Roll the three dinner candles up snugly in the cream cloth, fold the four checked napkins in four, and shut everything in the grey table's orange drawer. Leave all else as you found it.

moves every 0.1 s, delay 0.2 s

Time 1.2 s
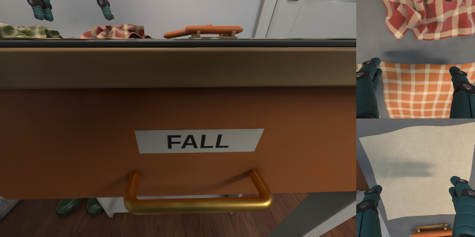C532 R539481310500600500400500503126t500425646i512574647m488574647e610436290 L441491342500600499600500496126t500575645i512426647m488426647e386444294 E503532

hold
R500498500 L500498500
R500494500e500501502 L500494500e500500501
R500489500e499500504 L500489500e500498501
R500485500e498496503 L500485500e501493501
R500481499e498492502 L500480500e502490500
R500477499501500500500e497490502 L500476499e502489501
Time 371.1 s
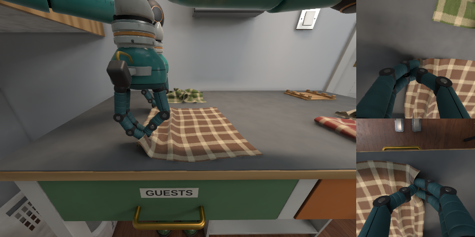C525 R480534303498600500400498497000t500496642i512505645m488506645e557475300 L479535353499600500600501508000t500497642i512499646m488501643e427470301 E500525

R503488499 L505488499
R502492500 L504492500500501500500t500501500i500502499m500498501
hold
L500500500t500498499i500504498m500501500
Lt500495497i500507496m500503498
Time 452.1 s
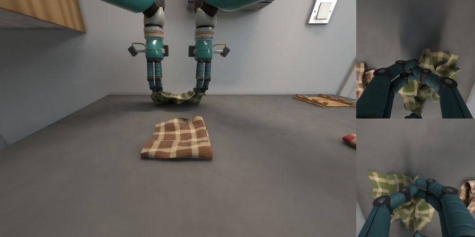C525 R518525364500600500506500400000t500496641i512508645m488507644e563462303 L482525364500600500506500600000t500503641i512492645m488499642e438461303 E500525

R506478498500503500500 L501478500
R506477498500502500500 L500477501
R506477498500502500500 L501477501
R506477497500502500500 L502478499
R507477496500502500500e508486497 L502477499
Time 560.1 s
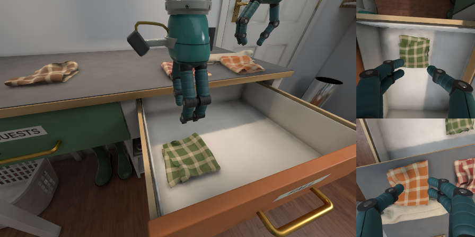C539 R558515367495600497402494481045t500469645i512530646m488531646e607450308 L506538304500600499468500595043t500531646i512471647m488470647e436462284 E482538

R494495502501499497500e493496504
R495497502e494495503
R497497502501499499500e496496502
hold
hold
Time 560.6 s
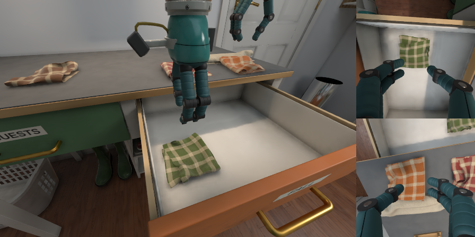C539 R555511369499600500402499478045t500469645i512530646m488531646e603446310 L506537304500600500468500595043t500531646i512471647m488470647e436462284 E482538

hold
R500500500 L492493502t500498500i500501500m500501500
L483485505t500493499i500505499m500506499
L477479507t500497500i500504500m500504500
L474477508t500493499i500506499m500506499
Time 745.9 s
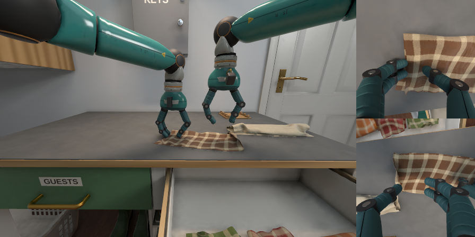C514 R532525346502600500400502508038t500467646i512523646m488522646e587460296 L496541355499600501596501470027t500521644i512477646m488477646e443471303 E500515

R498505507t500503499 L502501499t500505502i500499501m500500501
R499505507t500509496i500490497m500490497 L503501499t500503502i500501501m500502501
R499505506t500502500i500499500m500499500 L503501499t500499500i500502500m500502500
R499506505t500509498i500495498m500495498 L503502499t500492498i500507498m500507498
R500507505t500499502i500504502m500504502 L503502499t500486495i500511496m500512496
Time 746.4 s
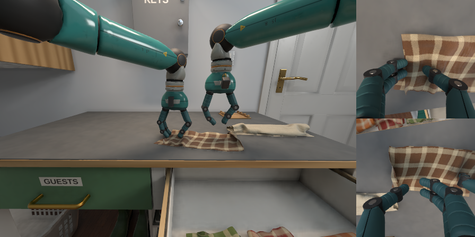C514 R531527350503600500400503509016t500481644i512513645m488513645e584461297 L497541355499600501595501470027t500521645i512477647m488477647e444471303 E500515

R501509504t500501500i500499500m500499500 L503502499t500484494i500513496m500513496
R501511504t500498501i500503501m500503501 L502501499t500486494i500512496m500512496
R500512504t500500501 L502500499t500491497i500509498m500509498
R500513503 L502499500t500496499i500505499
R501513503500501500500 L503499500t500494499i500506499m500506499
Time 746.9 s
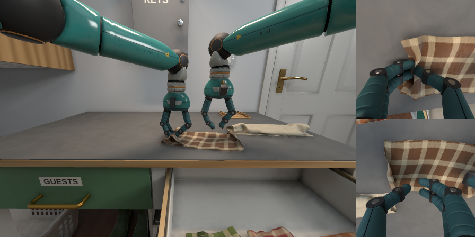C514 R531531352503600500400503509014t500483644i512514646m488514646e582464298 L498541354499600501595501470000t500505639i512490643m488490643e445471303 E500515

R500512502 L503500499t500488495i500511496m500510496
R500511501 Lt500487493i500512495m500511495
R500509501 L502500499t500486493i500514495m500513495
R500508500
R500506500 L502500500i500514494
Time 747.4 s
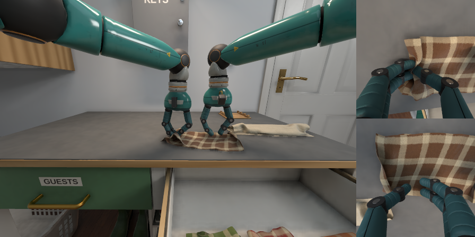C514 R531538354503600500400503509016t500483645i512516646m488516646e580468299 L499541354499600501595501470000t500504641i512491644m488492643e445471303 E500515

R500505500t500497500i500504500m500503500 L501501500t500485492m500514494
R502502500 Li500515494
R503501500t500496500i500505501m500505501 Li500515493
R503501500t500495500i500506501m500506501
R503501500i500507501m500507501 Lt500484491
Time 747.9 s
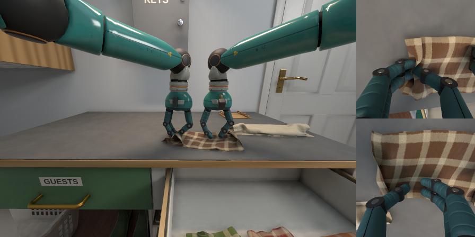C514 R532541354503600500400503509020t500481645i512518646m488518646e580469299 L500541354499600501595501470000t500503642i512492645m488492644e446471303 E500515

R504501500500500501500t500495500i500509500m500508500
R504501499i500508500m500508500 Lm500515493
R503501499t500495500i500510500m500510500 Li500516493
R502501500t500495500i500509500m500509500
R503501500t500493500i500509500m500509500
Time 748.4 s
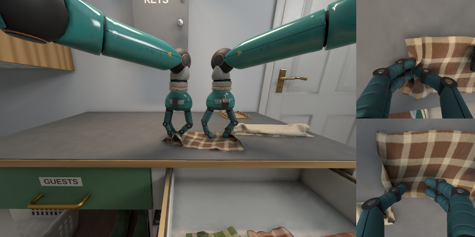C514 R533541353502600500400502509035t500475645i512526646m488526646e582469298 L500541354499600501595501470000t500503642i512492645m488492644e446471303 E500515

R503501500t500491500i500509500m500509500
R503501500t500491500i500508500m500508500
R504501500t500489500i500509500m500509500
R504501500500501500500t500490500
R503501500t500490500i500507501m500507500
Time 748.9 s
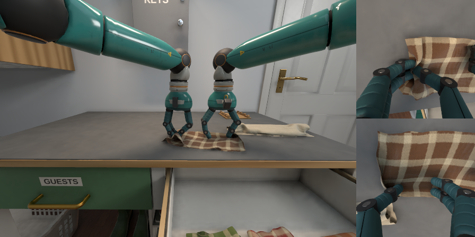C514 R535541353502600500400502509055t500465645i512538646m488538646e583469298 L500541354499600501595501470000t500503642i512492645m488492645e446471303 E500515

R503501500t500495500i500505501
R503501500t500499500m500504500
R503501500i500500501m500500501
R503501500500500500500t500502500i500498500m500497500e502496499
R504501500m500497500
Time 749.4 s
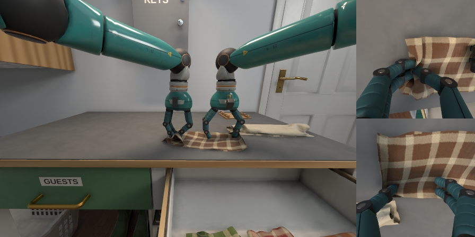C514 R537540353501600500401501510071t500456645i512544647m488545646e585469297 L500541354499600501595501470000t500503642i512492645m488492645e446471303 E500515

R504501500t500497500i500501500m500501500
R504501500t500495500i500503500m500504500
R504501500m500503500
R503501500t500492500i500505500m500505500
R503500500t500492500i500505500m500505500
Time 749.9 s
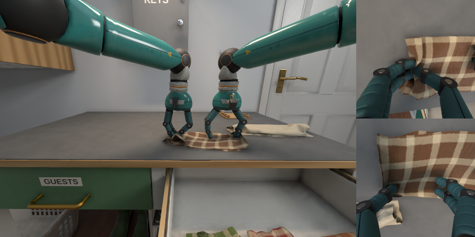C514 R538541353501600500401501510073t500455645i512546646m488545646e586468297 L500541354499600501595501470000t500503642i512492645m488492645e446471303 E500515

R503496500t500491500i500505500m500505500
R502491500t500493500m500503500
R500486500t500495500i500501500m500501500 L501498500
R500483500i500499500m500499500 L501495500
R501480499500498500500 L501492500
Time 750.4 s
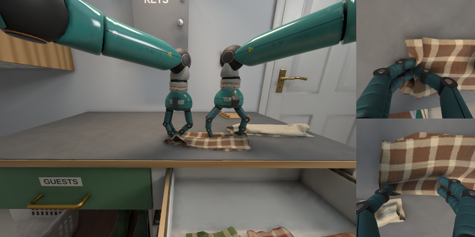C514 R540538353501600500401501510086t500448645i512551646m488550646e587467296 L500541354499600501595501470000t500504642i512492645m488492645e446471303 E500515

R503478497500497501500t500499500 L501489500
R504476496500495501500i500499500 L502484499
R505477495500494500500t500500501 L504482498
R503486496500496500500t500502500 L504488499
Rt500503500
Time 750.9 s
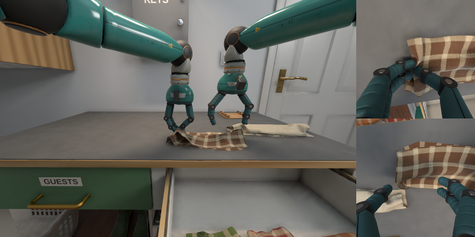C514 R541526351501600500400500504087t500446645i512550646m488550646e590461295 L501535353499600501596501470000t500504642i512492645m488492645e446469303 E500515

L500500500
hold
Rt500501500
hold
R501497500500499500500 L501496500
R502491498500497500500 L503489499
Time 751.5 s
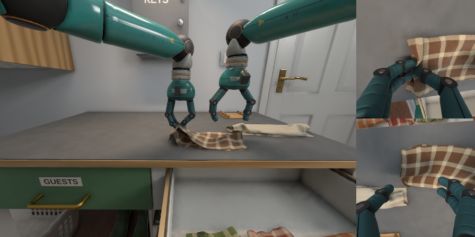C514 R541524351500600500400500502084t500449646i512550646m488550646e591459294 L502533353499600501595501470000t500504642i512492645m488492645e447467303 E500515

R502489497500497500500 L504487498
R501494498 L503493498
hold
R500500501
hold
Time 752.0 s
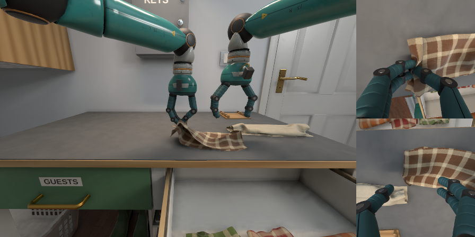C514 R542521350501600500400501499084t500449646i512550646m488550646e592458293 L503529353499600501595501470000t500504642i512492645m488492645e447465303 E500515

hold
hold
R505498499500497500500 L503493499500498500500
R510496497500495500500 L505486497500497500500
R513495496500493500500 L508481496500496500500
R515495496500492500500 L509479496500494500500
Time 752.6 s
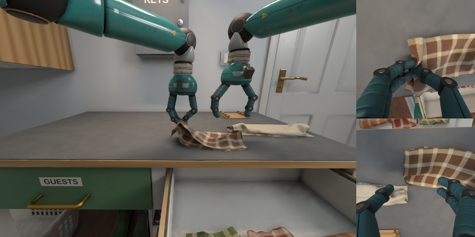C514 R543521350501600500400501497084t500449646i512550646m488550646e593458293 L503528352499600501596501472000t500504642i512492645m488492645e447464303 E500515

R516494497500492500500 L510477495500494499500
R518494496500491500500 L510475494500494499500
R518494495500490500500 L511474494499493500500
R518495496500490500500 L511473494499492500500
R518495496500490500500 L511475493500492500500
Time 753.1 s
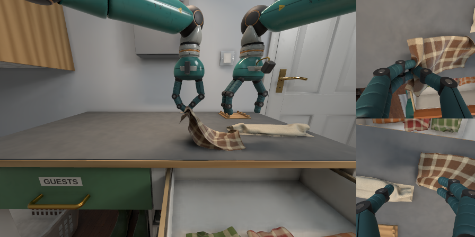C514 R551517348500600500402500483084t500449646i512550646m488550646e599456289 L508516350500600501598500481000t500504642i512492645m488493645e450458303 E500515

R517496496500489500500 L509476494500492500500
R516496496500489500500 L509475494500491500500
R516497496500489500500 L509474494500491500500
R516498496500488499500 L510474494500490500500
R517498495500487499500 L510473494500489500500
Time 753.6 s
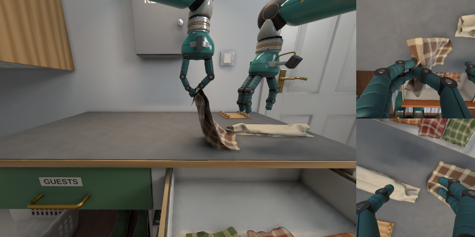C514 R561515346500600500407500463084t500449646i512550646m488550646e606455284 L514502346500600500600500497000t500504642i512492645m488493645e455450301 E500515

R517498495500486500500 L509473494500488500500
R517498496500485500500 L509474493500488500500
R517498496500484500500 L508476493500487500500
R517498495500484500500 L506480493500487500500
R518498495500484500500 L505485492500487500500
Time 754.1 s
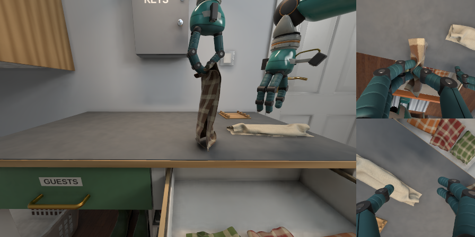C514 R569514343500600500417500444084t500449646i512550646m488550646e611455280 L518489343500600500599500515000t500504642i512492645m488493645e461443297 E500515

R516498496500485500500 L504490492500488500500
R510499497500491500500 L502495495500492500500
R503500499
hold
R500500501500500499500
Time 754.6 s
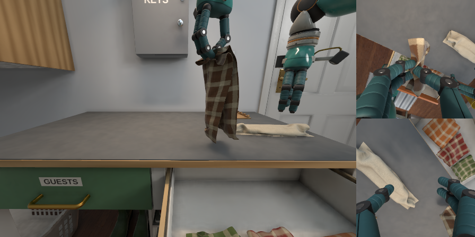C514 R578513341499600500437500422084t500449646i512550646m488550646e616454275 L521480339500600500592500539000t500503642i512492645m488493645e463439295 E500515

hold
R500500500500500500500
hold
hold
hold
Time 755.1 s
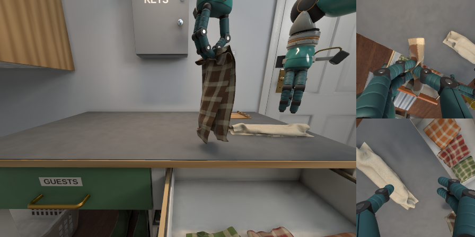C514 R578513341500600500438500422084t500449646i512550646m488550646e616454275 L521480339500600500592500539000t500503642i512492645m488493645e463439295 E500515

hold
hold
hold
hold
hold
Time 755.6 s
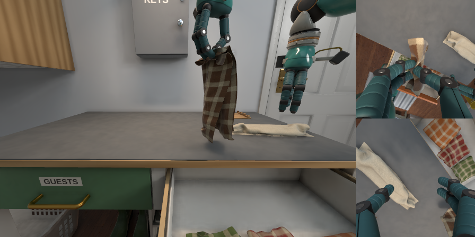C514 R578513341500600500438500422084t500449646i512550646m488550646e616454275 L521480339500600500592500539000t500503642i512492645m488493645e463439295 E500515

hold
hold
hold
hold
hold
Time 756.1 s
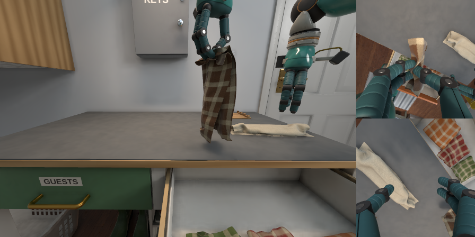C514 R578513341500600500438500422084t500449646i512550646m488550646e616454275 L521480339500600500592500539000t500503642i512492645m488493645e463439295 E500515

hold
hold
hold
hold
hold
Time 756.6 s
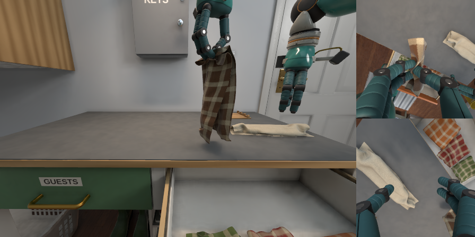C514 R578513341500600500438500422084t500449646i512550646m488550646e616454275 L521480339500600500592500539000t500503642i512492645m488493645e463439295 E500515

hold
hold
hold
hold
hold
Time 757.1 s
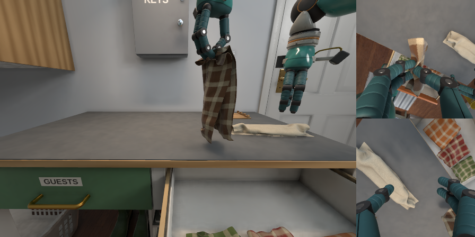C514 R578513341500600500438500422084t500449646i512550646m488550646e616454275 L521480339500600500592500539000t500503642i512492645m488493645e463439295 E500515

hold
hold
hold
R507499498500493500500 L500499495500494500500
R514498496500486500500e507495492 L501498490500488500500e492494501
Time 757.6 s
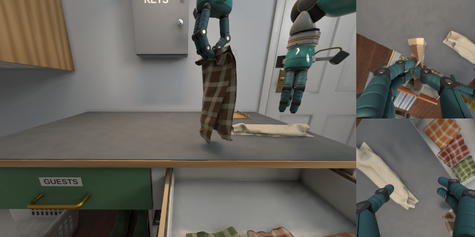C514 R578513341500600500438500422084t500449646i512550646m488550646e616454275 L521480339500600500592500539000t500503642i512492645m488493645e463439295 E500515

R516498495500484500500 L501498487500486499500e489493501
R515498496500485500500 L500498486500485499500
R515500496500486500500 L499500485500484500500
R514499496501486500500 L499498484500484500500
R513499496500487499500 L500499482499484500500
